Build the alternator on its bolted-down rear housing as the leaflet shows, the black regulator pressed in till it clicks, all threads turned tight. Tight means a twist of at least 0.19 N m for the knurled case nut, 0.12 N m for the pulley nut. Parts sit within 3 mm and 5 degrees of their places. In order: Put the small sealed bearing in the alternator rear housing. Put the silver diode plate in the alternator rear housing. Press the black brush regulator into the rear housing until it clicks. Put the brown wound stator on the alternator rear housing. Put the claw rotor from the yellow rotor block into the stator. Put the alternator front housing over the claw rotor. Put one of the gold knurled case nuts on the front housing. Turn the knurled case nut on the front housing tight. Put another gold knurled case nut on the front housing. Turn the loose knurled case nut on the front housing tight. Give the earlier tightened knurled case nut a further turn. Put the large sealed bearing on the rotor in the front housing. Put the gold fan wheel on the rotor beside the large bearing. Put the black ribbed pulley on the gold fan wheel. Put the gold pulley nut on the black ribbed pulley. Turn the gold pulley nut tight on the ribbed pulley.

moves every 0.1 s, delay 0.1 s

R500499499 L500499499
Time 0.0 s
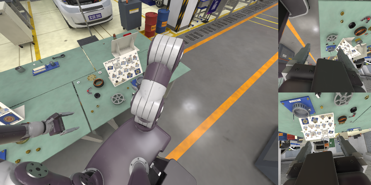C558 R498644359455560566419503442094e519541307 L395653291536582545452475584094e405547244 E452558

R499501499499498498500 L497502496500500501500
R496503499497495495500 L491506492501499502460
R493505497491491490500 L481514484501498507460
R491507495483488486500 L469522474500497513472
R492508494479487483500 L464525468497498517500
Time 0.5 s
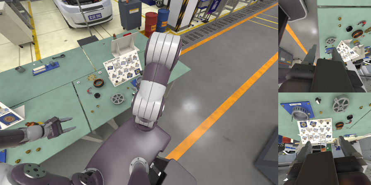C558 R495646358456574551428504431094e515538307 L387659285526585546453469583048e401549241 E452558

R494507494480486483500e488489506 L464524468493500520500
R496506496483486484500e489493513 L466523470490501521500e499501498
R496506498489479481500e487497514 L463525465486503522500e493509500
R493508499496470478500e484502511 L459528460482506522500e488513503
R492507499501469481500e485503507 L463524464483506517500
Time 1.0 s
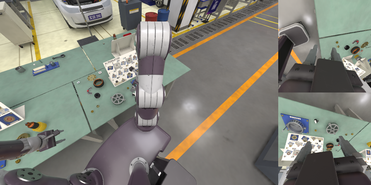C558 R491651356477596516461506408094e507535312 L366673266493596527469472591048e395554239 E452558

R493504499504474487500e490503502 L472518472487506511500
R495503499505478490500e492504499 L477514478489506508500
R497504499505479491500 L479513478490506507500
R497507502505471489500 L473518473491509506500
R498511505505460486500 L465524467492512506500
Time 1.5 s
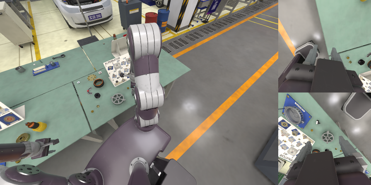C558 R488654357491598517512518402094e502537315 L352684252481598510485487598048e386562238 E452558

R498514508507456487500 L459527464493513509500
R500514510509456490500e496505510 L457527464495513514500e476530479
R499513509511460493500e498511509 L461524467497511517500e479530479
R496511508513465494500e496511507 L463522470499509517500e478530478
R493508506513470494500 L469520473498506513500e483528482
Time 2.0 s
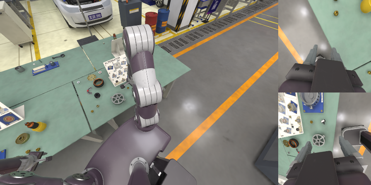C558 R486661362491595529580524445094e499542321 L331697234462592506507496600048e374578227 E452558

R493507503509478495500 L477515479497503509500e489523487
R494505502505486497500 L486508487498501505500e494513491
L494503494e497507496
R501500500501499500500 L500500498499500501500
hold
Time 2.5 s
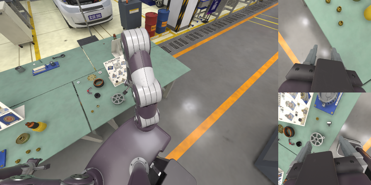C558 R484664364488593535592524468094e498544323 L324703228455589505510500599048e371585223 E452558

hold
hold
hold
L501498500
R502499500
hold
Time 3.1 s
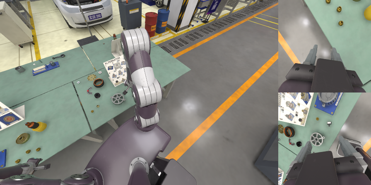C558 R484664364488593536592524468094e498544323 L324702228455589504511501599048e371584224 E452558

hold
hold
B502497498
B507490494
B514481488
B520472483
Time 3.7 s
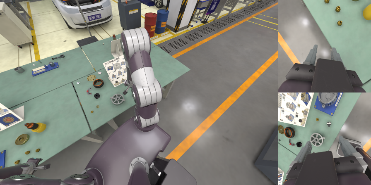C558 R484663365488592536592524468094e499544327 L324703229455589505510500599048e372584229 E452558

B525464479
R502501503499500500500 B530457474
R501500501 B533452471
B535448469
B536446467
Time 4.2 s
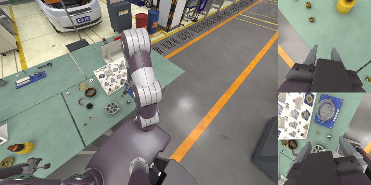C558 R484664364489593535592524467094e499544327 L324702228455589504511501599048e372584229 E452558

B537446467
B536448468
B534450470
B531455473
B527461476
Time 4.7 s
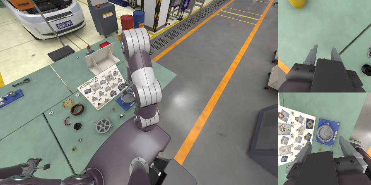C558 R484664363488593535592524467094e499544324 L324702227455589504510501599048e372584226 E452558

B522468480
B516477486
B511486491
R500498496 B506495496
B508502493
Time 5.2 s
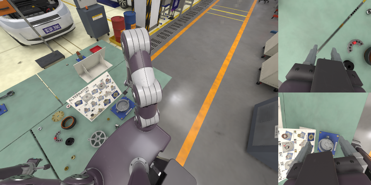C558 R484664363488593535591524467094e497544321 L324702227455589504510501599048e371584222 E452558

B519506483
B533509471
B544510461
B552512455
B556513451
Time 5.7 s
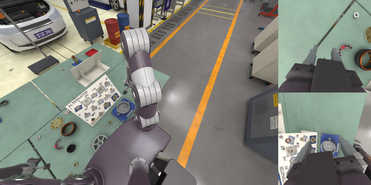C558 R483664364488593536591524468094e495544326 L323702229455589504511500599048e367585228 E452558

B556513451
B553512454
B546511460
B536509468
L503497499 B524506478
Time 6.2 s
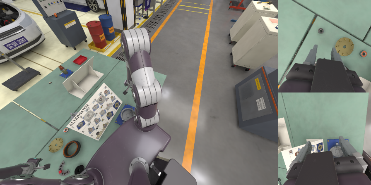C558 R485664363489593535592523467094e499544323 L325703227455589504510501599048e371584225 E452558

hold
hold
hold
hold
hold
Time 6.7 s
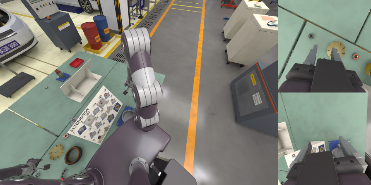C558 R484663364488593536591524467094e497544324 L324702228455589504510500599048e370584224 E452558

hold
hold
hold
hold
E506501
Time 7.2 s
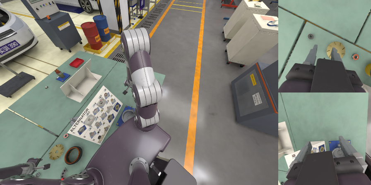C558 R484664364489593535592524467094e498544323 L324702228455589504511501599048e371584223 E452558

E528502
E560505
E594508
L501499500 E618511
E628512
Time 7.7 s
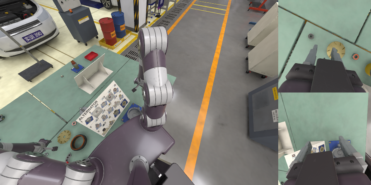C559 R520663363498593537579524444094e522543321 L330702275458589516537501593048e374584259 E467559

E621511
E598509
E564505
hold
hold
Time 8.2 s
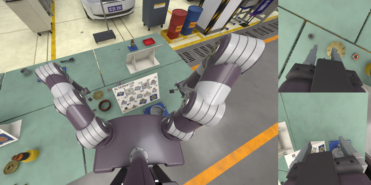C562 R585663335518593533539524411094e565543297 L377701359472589536580501560048e406583321 E499562

hold
hold
hold
hold
L494502499499499499500
L485505499497497498500
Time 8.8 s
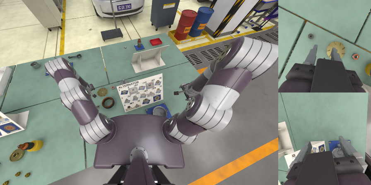C562 R588663333519593532536524410094e567543295 L379701362473589536581501559048e408584324 E500562

L472512498494495495500
L460517497490493491500
L456521494485492488500
L459521492485492486500
L470517491489494490500
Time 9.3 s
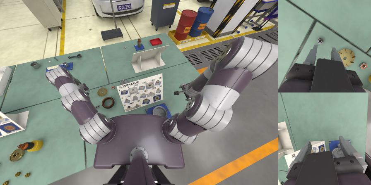C562 R588662333519593532537524410094e567543295 L360711360488598513573500568048e398601320 E500562

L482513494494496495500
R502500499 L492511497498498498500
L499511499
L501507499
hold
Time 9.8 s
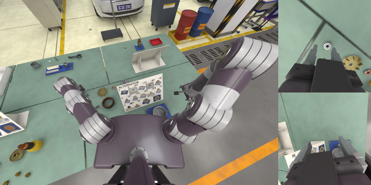C562 R588663333519593532536524410094e567543296 L355718359493599508570499571048e396614318 E500562

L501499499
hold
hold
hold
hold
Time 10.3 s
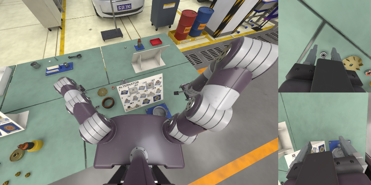C562 R588663333519593532536524410094e567543296 L355718359493599508570500571048e396613318 E500562

hold
hold
L506496496
L511494491500500501500
L518492485
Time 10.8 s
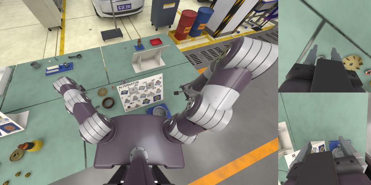C562 R588663333519593532536524410094e567543295 L356717357492599508570500571048e396612318 E500562

L523492480
L519495483
L512501489499500499500
L505507495
L501510498
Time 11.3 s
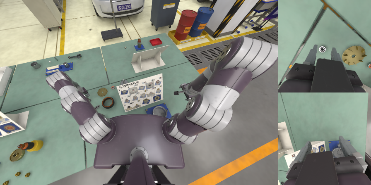C562 R588663333519593532536524410094e567543296 L365717350492599507570500571048e397602319 E500562

L500506499
hold
hold
hold
hold
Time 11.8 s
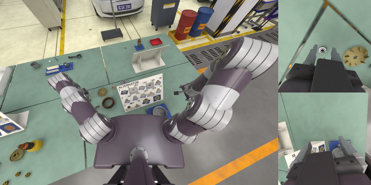C562 R588663333519593532536524410094e567543296 L365719350492599507570500571048e397603319 E500562

hold
L503503495
L506508491500501500500
L508513488
L509516488
L506515492
